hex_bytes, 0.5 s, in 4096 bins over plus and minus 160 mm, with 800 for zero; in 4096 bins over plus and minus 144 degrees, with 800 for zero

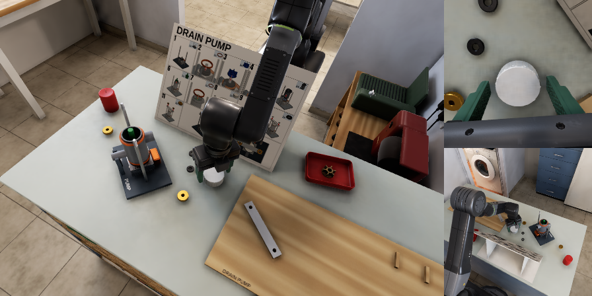R 30 615 368, 0 100 1, 91 0 42, 74. Base. Camera 646, 7 80 59, 100 -9 0

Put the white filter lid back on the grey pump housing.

7FD7F9877800800800870800800800
